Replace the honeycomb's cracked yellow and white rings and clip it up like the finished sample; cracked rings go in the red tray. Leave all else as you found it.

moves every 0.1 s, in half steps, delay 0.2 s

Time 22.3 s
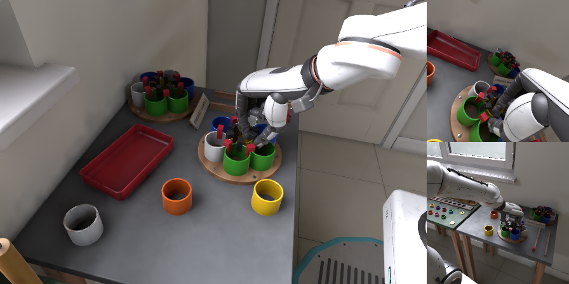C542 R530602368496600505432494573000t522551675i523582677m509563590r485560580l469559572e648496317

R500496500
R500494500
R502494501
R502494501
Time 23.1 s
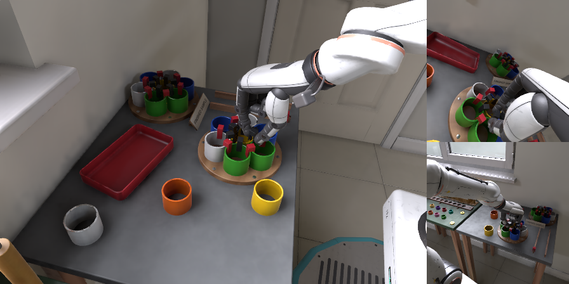C542 R530599368496600505432494573000t522551675i523582677m509563590r485560580l469559572e649497317

R503464503500518500500
R509474516500528500500
R518490534500534500500
R525500549501536498500
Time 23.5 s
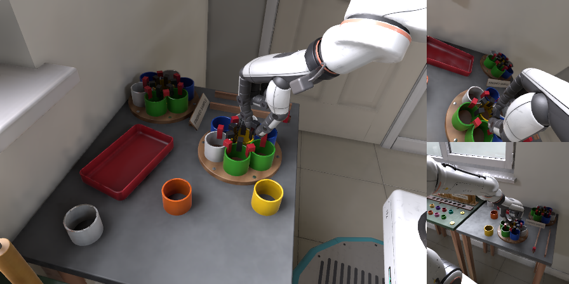C542 R530593369496600505441493581000t522551675i523582677m509563590r485560580l469559572e651497317

R533500558501536498500
R536500561501538498500
R536502561501538498500
R534504560503536499500
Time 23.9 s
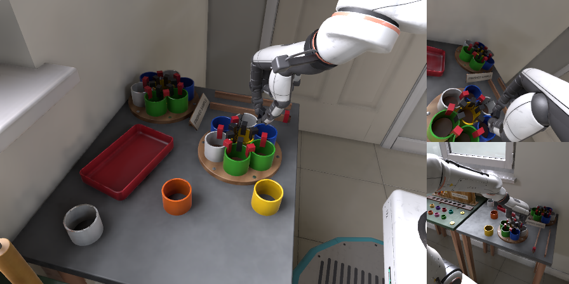C542 R537593381497600505465494594000t522551675i523582677m509563590r485560580l469559572e647496317

R534508560503536499500
R533516558503536499500
R531526557501538498500
R531536553501538498500
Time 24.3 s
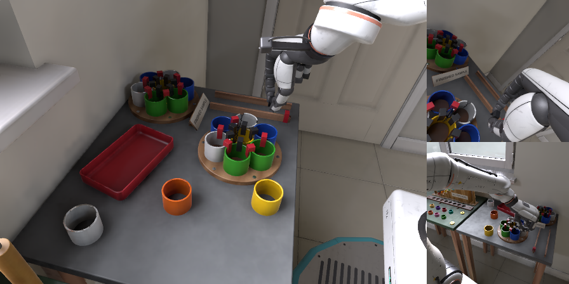C542 R544595394499600506492494599000t522551675i523582677m509563590r485560580l469559572e641495318

R528544548503538499500
R523542538503536499500
R517534529503534499500
R509520516503520499500
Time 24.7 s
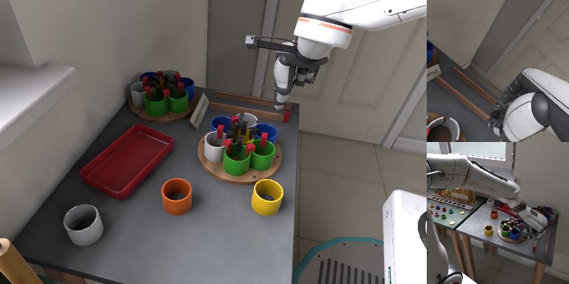C542 R550604404501600505523495597000t522551675i523582677m509563590r485560580l469559572e630495324

hold
R503500499501502498500
hold
hold
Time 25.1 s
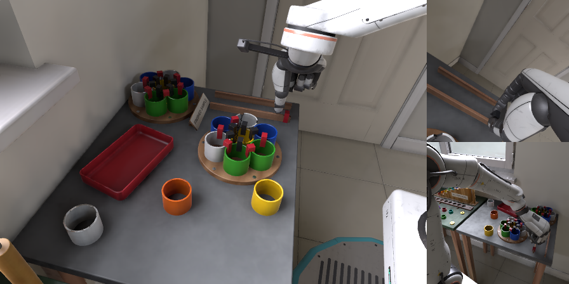C542 R551606406502600506529494595000t522551675i523582677m509563590r485560580l469559572e626495326

R499508502
R499518502
R502530501
R503534499
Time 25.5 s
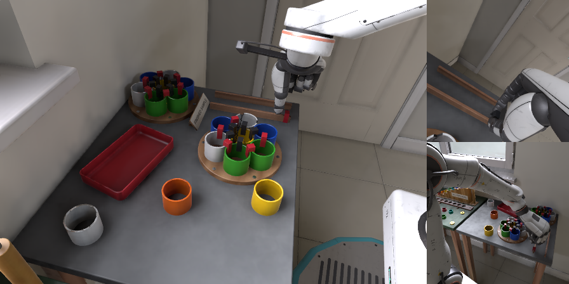C542 R551609406502600506529494595000t522551675i523582677m509563590r485560580l469559572e624496327

R503526499
R500512500t502514496i502487496r500501499
R500504500t501505499i501495499r500500499
Rt500499500i500501500r500499500
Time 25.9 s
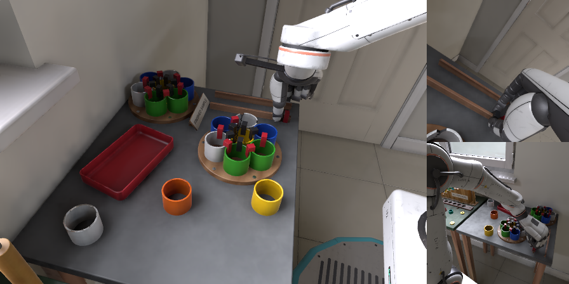C542 R551614406502600506529494595000t522551675i523582677m509563590r486561580l469559572e622496328

Rt500498500r500499500
Rt500498499i500501499
Rt500498500i500502500r500501500
hold
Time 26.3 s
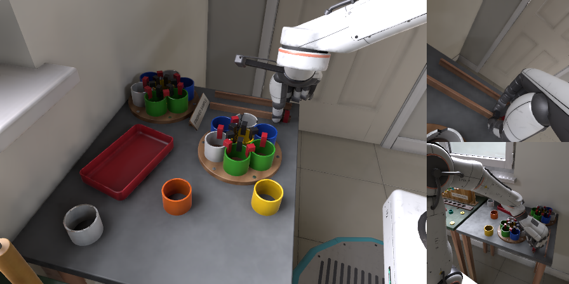C542 R551614406502600506529494595004t522548675i523584677m509563590r486560580l469559572e622496328

Rt500499500
Rt500498500i499502500m500499506r500499502l500499502
R502490501t500497501i499504501r500497509l501497508
R500478500t500494501i499506501m500497507l500498505
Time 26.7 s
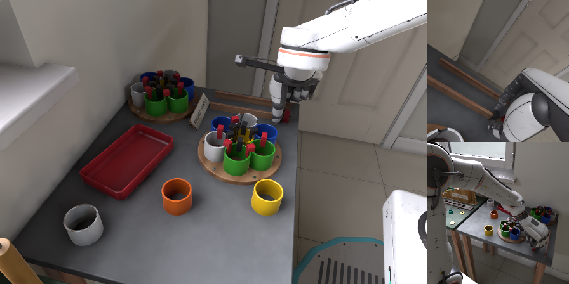C542 R551614406502600506529494595006t522546675i523586677m509562593r486560581l469559573e622496328

R500456500500508500500t500490501i499510501m500500508l501496505
R499438497500518500500m500500507r500500503l501498504
R494444492500528500500m499501506r500500503
R488462481500534500500r500500503
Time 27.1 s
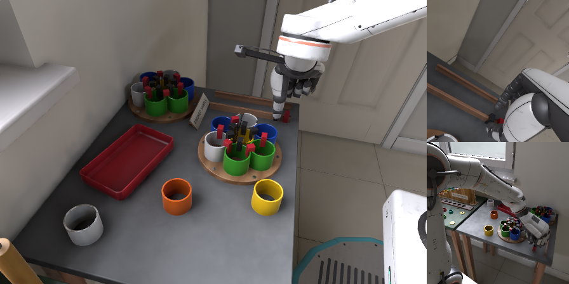C542 R551605406502600506535493593019t521538676i522596678m509562601r486557589l470555580e624496327

R481470470499536497500t500499500m500500503r500500503l500500502
R474468464499536497500m500500502l500501502
R472472459498536499500r500500502
R471478454498538499500
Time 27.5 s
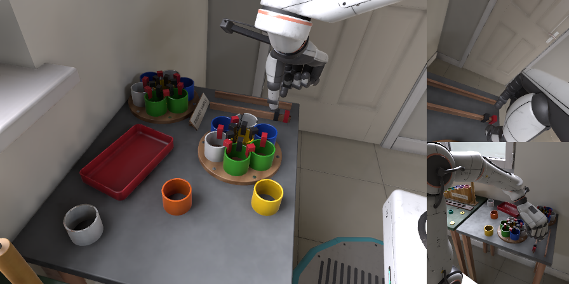C542 R547597400503600506558493581022t521536676i522598678m509561605r486557593l470555583e618497329

R470486452498536499500
R468494451498536499500
R468498451498536499500
R468502453498536499500
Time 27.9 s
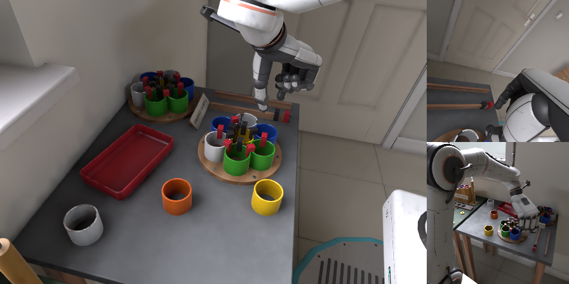C542 R540593388505600504580493559022t521536676i522598678m509561605r486557594l470555584e608499331

R468502451500536500500
R470502452498536499500
R474508459497536501500
R481514470497534501500
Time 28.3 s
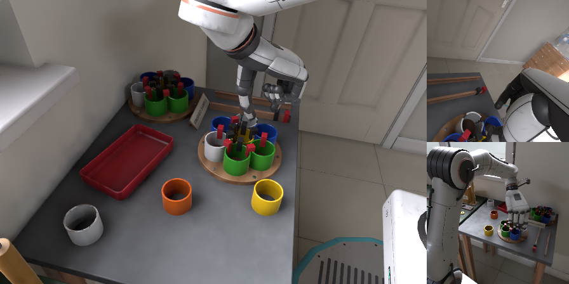C542 R533594378506600503593493536022t521536676i522598678m509561605r486557594l470555584e597504332

R493512485498522499500
hold
hold
hold
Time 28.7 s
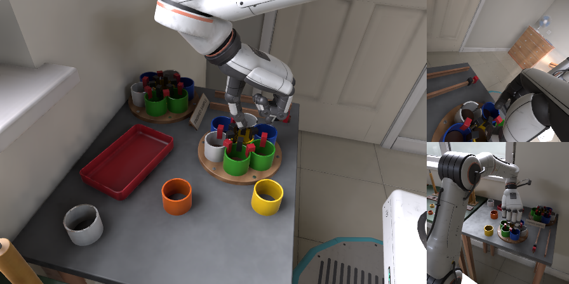C542 R531596375507600502597493523022t521536676i522598678m509561605r486557594l470555584e591507334

hold
hold
R504496499
hold
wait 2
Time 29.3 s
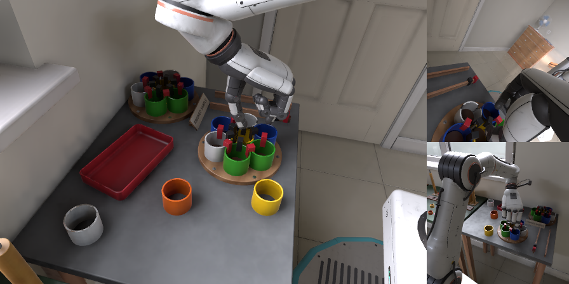C542 R531596375507600501597493523022t521536676i522598678m509561605r486557594l470555584e592506334

R501516498t500502500i500497500
R499532496t500508500i500491500
R499536496t500511500i500488500
R503530499t499500500i500498499
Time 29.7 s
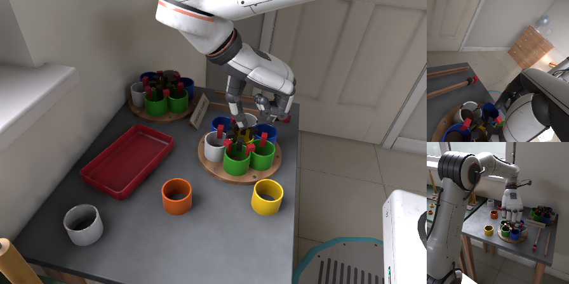C542 R531599375507600502597493523019t521538676i522595678m509561605r486557594l470555584e591507334

R504520501t500506499i500493498m500500499r500500498l501500499
R502510501t500500501i500497500m500501500r499500500l500500501
R503504499t500503501i500498501
Rt500503501i500499501m500500501r500500501l500500501
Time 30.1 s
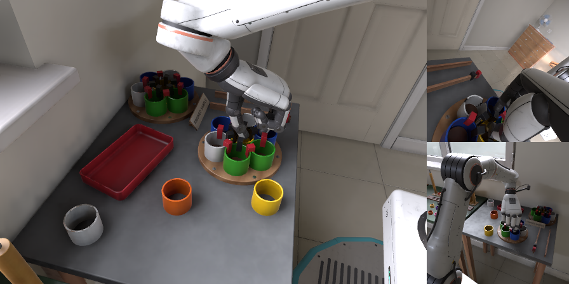C542 R531604374507600502597493523009t521544676i522587677m509562605r486557593l470555584e589508334

R502498501t501509498i501492498m500500499r500500499l501500499
Rt500504500i500497500m500499500r501500500l501500500
Rt500505500i500496500
Rt500507498i501494498m500500499r500500499l500500499
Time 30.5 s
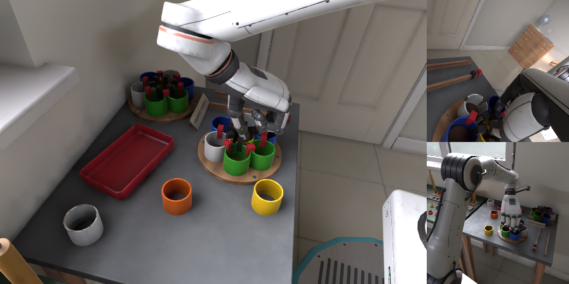C542 R531604374507600502597493523002t522549677i523583678m509562605r486557593l470555584e589508334

Rt501516494i502485494m500500496r500500496l500500496
Rt502523491i504478491m500500495l501500496
R502496501m500500495r500500496l501501496
R502494501m500500495r500500496l501501496
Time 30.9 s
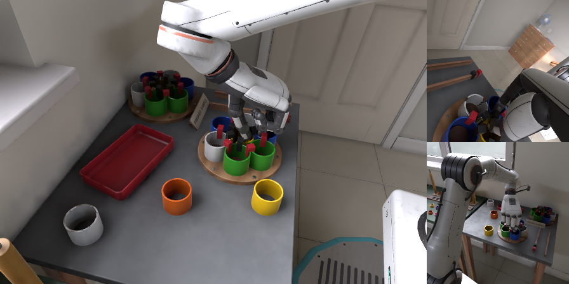C542 R531604374507600502597493523000t521551676i523581677m509562602r486557591l470555581e589508334

R502494501m500500496r500500496
R503494499m500500496r500501496l501501497
R503494499m500500496r500501496l500501497
R502492501
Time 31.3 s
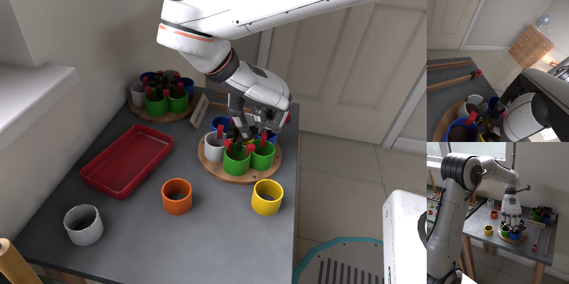C542 R531604374507600501597493523000t521551676i523581677m509562597r486557586l470556578e590508334

R502494501m500500496r499501496l500501497
R502494501m500500496
R503494499
R503494499m500501497r500502498l500501499
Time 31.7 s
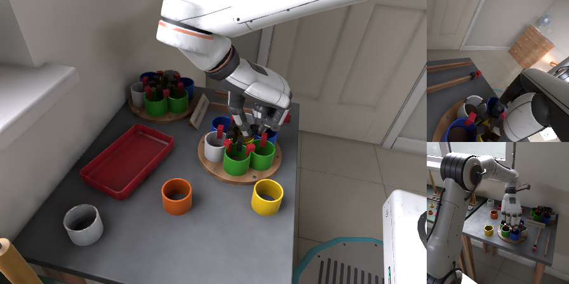C542 R531603374507600502597493523000t521551676i523581677m509562592r486558582l470558574e590508334

R502494501
R502494501
R502494501t503522493m500501499r499502499
R502494501
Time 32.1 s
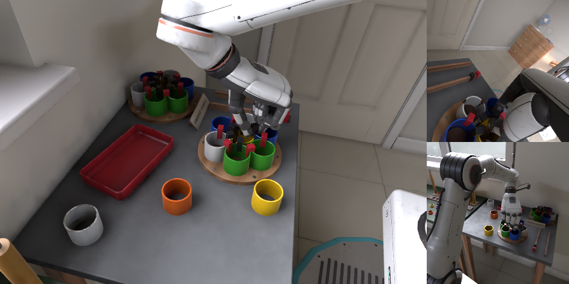C542 R531602374507600502597493523000t521551676i523581677m509563589r486560580l469559573e590507334

R502494501
R502494501
R502494501
R503492499
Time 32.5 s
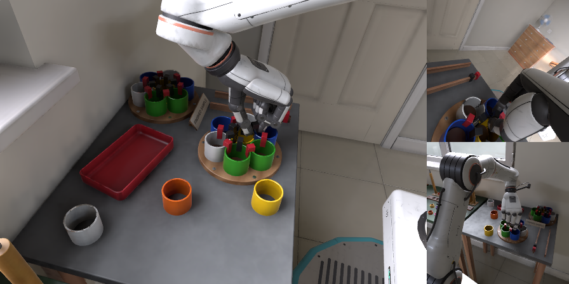C542 R531601374507600501597493523001t522551676i523581677m509564589r485561580l469559573e590507334

R503488499
R502482501
R502472501500492500500
R504464501500482500500
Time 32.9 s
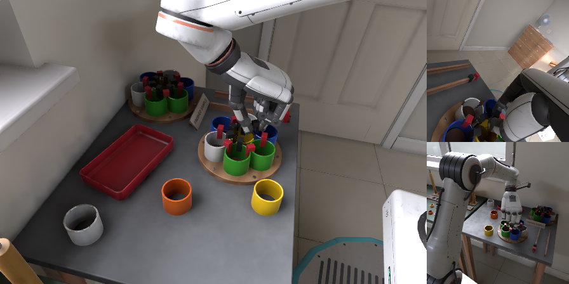C542 R531599374507600502597493523001t522551676i523581677m509564589r485561580l469559573e591507334

R508474513500472500500
R513490530500466500500
R519498543500464500500
R525498549500464500500
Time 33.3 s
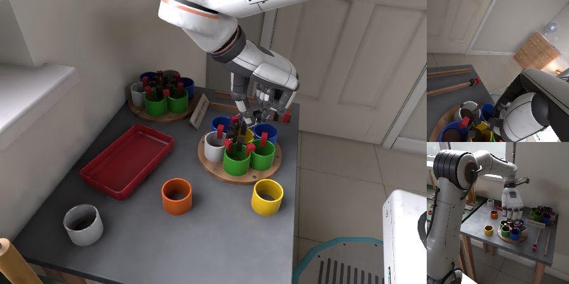C542 R532593377506600502592493538001t522551676i523581677m509564589r485561580l469559573e596504332

R526498553502464501500
R525498555501464503500
R526502553502464501500
R527508551502464501500
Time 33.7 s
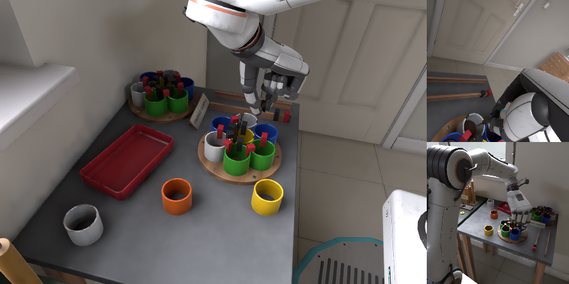C542 R536594387505600503578494562001t522551676i523581677m509564589r485561580l469559573e606500331

R523518550502464501500
R522526546502464501500
R521536543502464501500
R519538538501464503500
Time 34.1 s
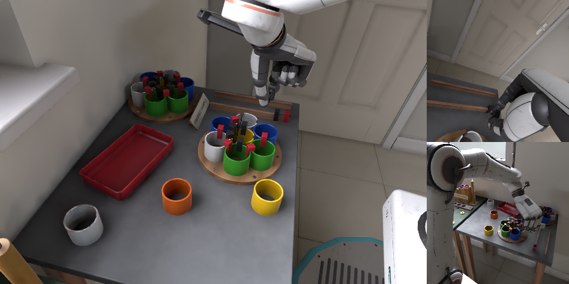C542 R542597400504600504556494583001t522551676i523581677m509564589r485561580l469559573e614498330

R517534531501464503500
R513528524502466501500
R507516511502478501500
R503506503
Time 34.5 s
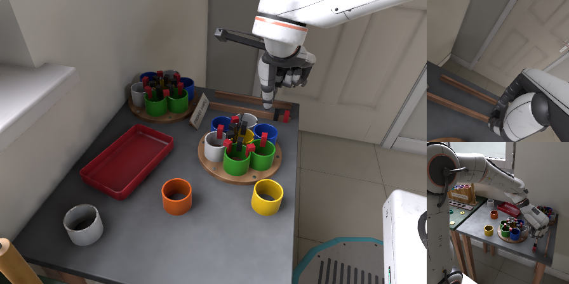C542 R545605407503600505532495595001t522551676i523581677m509564589r485561580l469559573e620496329

hold
hold
R500508500
R500518500
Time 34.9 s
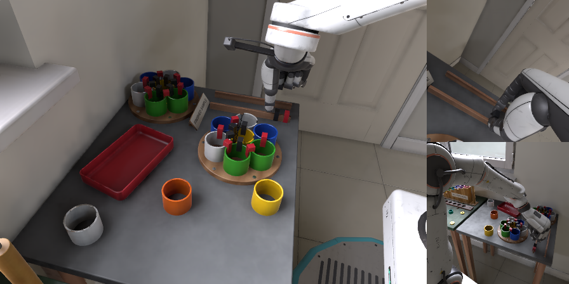C542 R545606407502600505528494596001t522551676i523581677m509564589r485561580l469559573e621496328

R502528501
R502534501
R503528499
R501514498t502516495i502484495
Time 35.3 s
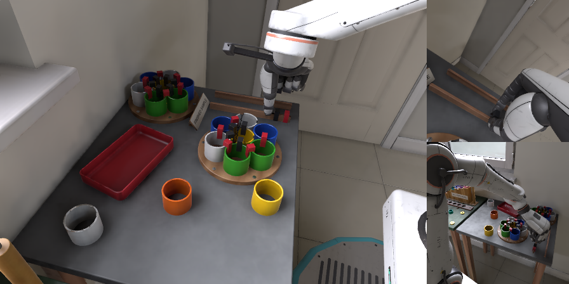C542 R545610407502600506528494596001t522551676i523581677m509564589r485561580l469559573e618497330

Rt501506498i501495498
R502500501t500499500i500501500
Rt500499500
Rt500498500i500501500
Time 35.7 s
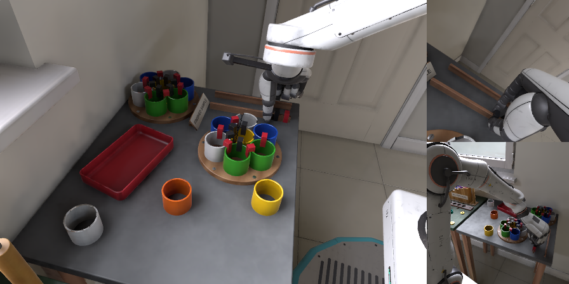C542 R545614407502600506528494596002t522550676i523583678m509564589r485561580l469559573e617497330

Rt500498500i500502500
Rt500498500
hold
R500498500t500497500i499503500m500498506r500497504l501498503
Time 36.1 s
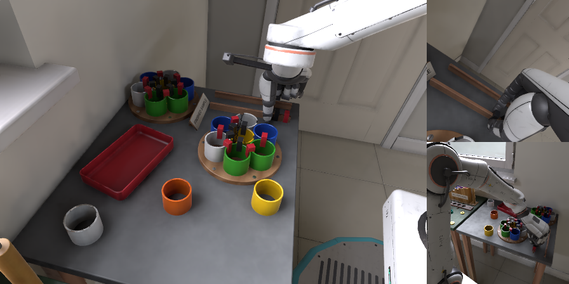C542 R545614407502600506528494596005t521547676i523585678m509564589r485561580l469559573e617497330

R500490500t500495500i499505500m500499506r501496505l501496505
R501478498500502500500t500497500i499503500m499498511r501497509l500499506
R503456499502510501500t500493500i499507500m499500507r501499506l500499504
R501438498500518500500t500492500i499508500r500500504
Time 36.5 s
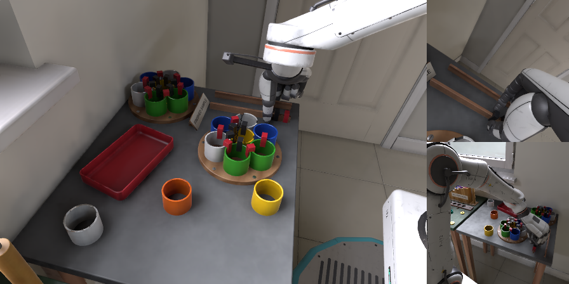C542 R545612407502600506529494596010t521544676i522589678m510563594r486558584l469556576e618497330

R492442491500526500500m500500503r499500503l500500502
R482456479500534500500m500500503r499500503l501500502
R473462468500536500500m500500503l501500502
R466462457499536497500m500500503r500500503l501500502
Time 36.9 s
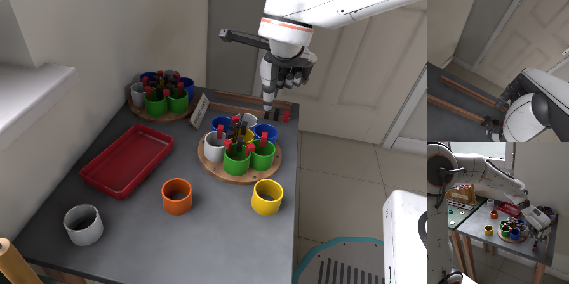C542 R543600405502600506546494588022t521536676i521597678m509562602r486557591l469556580e617497329

R461472447499538497500m500500503l500500503
R456486443498538499500
R454496442498536499500r500500501
R457500441498536499500l501499501
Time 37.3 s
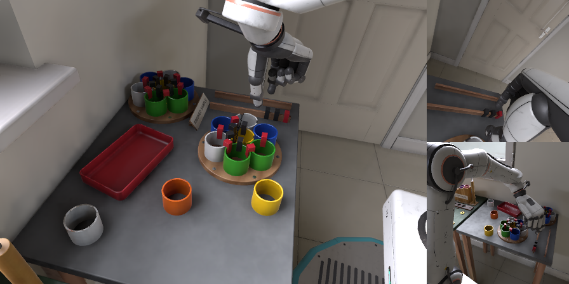C542 R535594394504600506569493572023t521535676i521598678m509562605r486557593l469556584e606500331

R457502441498536499500
R457500441498536499500
R456500443497538501500
R458502443497536501500
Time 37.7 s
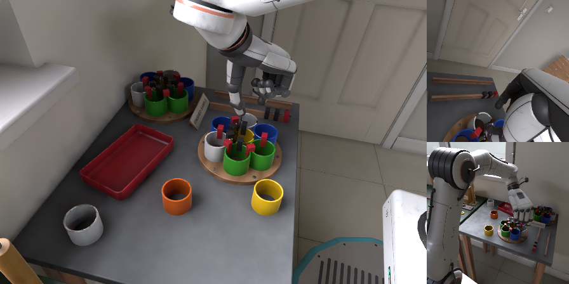C542 R526593381506600504586493551023t521535676i521598678m509562605r486557594l470555585e593506332

R466510452498536499500
R472516463498534499500
R486512480497522501500
hold
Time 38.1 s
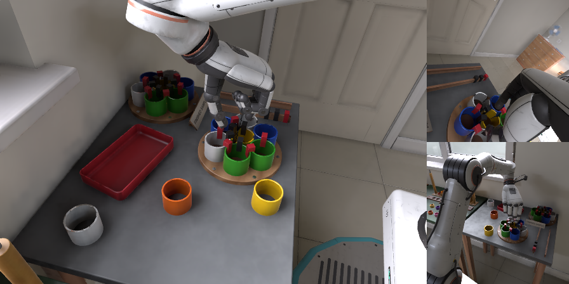C542 R518595372507600503595493529023t521535676i521598678m509562605r486557594l470555585e581513333

hold
hold
R502516501t500502500i500498500
R504532499t500508500i500492500
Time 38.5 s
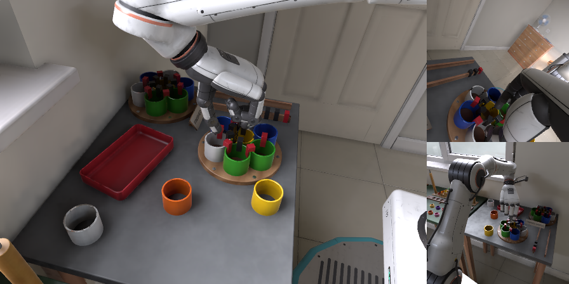C542 R517596370506600502597493523023t521535676i521598678m509562605r486557594l470555585e581514334

R504536499t501511500i501488500
R502528501t500503500i500495500
R502520501t501506499i501494499m500500499r500500498l500500499
R502510501t499500500i500498500m500500501r500500499l500501500
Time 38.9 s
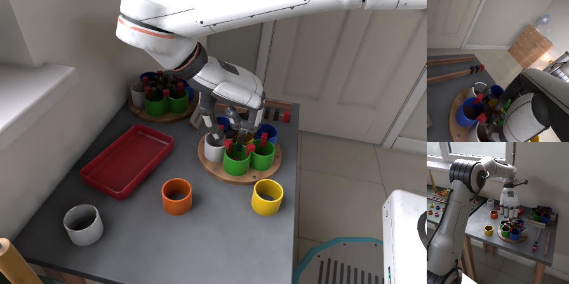C542 R517602370506600502597493523010t522544676i522589678m509562605r486557594l470555585e579515334

R502502501t500503500i500496500r500500501l500500501
Rt500502501m500500501r500500501l500500501
Rt500504499i500496499m500500499
Rt501512497i502489497m500499495r500500496l501500496
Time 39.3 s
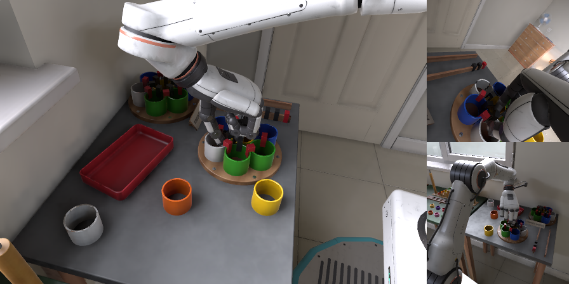C542 R517604370506600502597493523006t521546676i522585678m509562606r486557594l470555585e579515334

Rt500504500i501496500m499500500r500500499l501500500
Rt500501500i499500500m500500501
Rt501509497i501492497m500500499r500501499l500500499
Rt502518494i503483493m500500495r500500496l500500496
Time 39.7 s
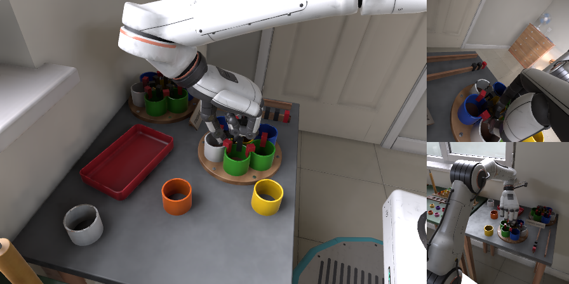C542 R517604370506600502597494523001t522549676i523583678m509561604r486557592l470555583e579515334

Rt502520493i504480492l501501496
Rt502520493i503480493m500500495r500500496l501501496
Rm500500496r500500496l501501496
R502496501t502520493m500500496r500501496
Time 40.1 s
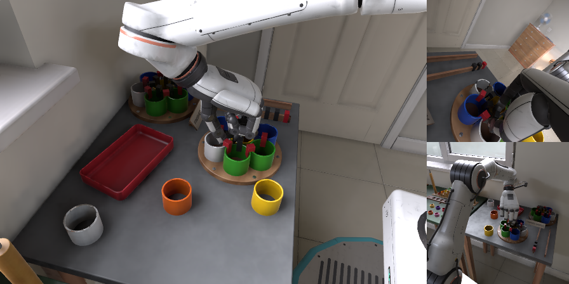C542 R517604370506600502597494523000t522551676i523581677m509562600r486557589l470556580e579515334

R502494501m500500496r500501496l500501497
R502492501m500500496r500501496l500501497
R503492499m500500496r499501496l500501497
R503494499m500500496l500501497
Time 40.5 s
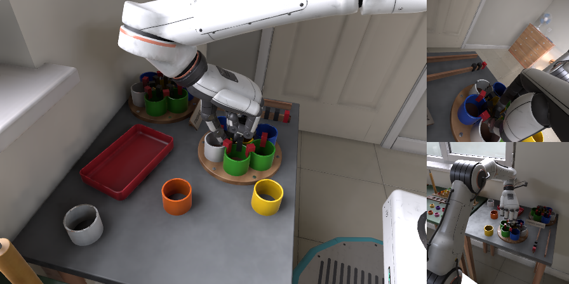C542 R517604370506600502597494523000t522551676i523581677m509562595r486558584l470557576e579515334

R502494501m500501496r499502498l500501498
R502494501
R502494501
R502494501m500501499r500502499l500501499
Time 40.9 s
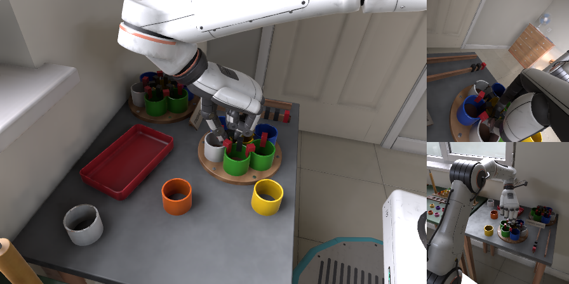C542 R517603370506600502597494523000t522551676i523581677m509563590r486559581l469559573e580514334

R502494501
R502494501
R502494501
R502494501
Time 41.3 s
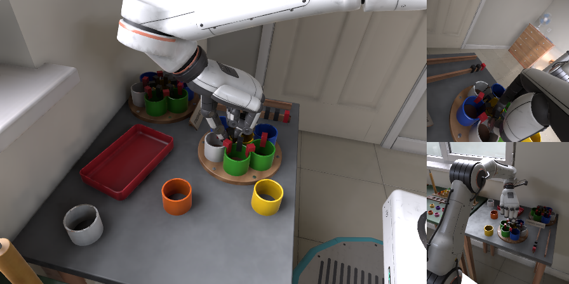C542 R517602370506600502597494523001t522551676i523581677m509564589r486561580l469560572e580514334

R503494499
R503494499
R502494501
R502492501
